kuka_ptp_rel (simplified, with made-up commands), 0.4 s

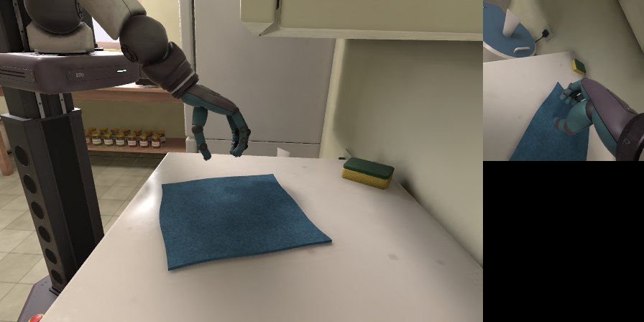R joints 51 55 46 114 -11 0 -70, 528 -11 924, 18 -9 -98, 65 76 5, 41, tips 15 19 124, 21 75 125, 4 75 125, -13 75 122, -28 77 109. Torso joints 773. Camera 814 -469 1135, -42 82 -39, 88 47 3

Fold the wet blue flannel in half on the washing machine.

PTP_REL {A1 5.90, A2 6.25, A3 1.53, A4 -15.94, A5 -0.55, A6 18.53, A7 -2.22}
GRIP(40.8)
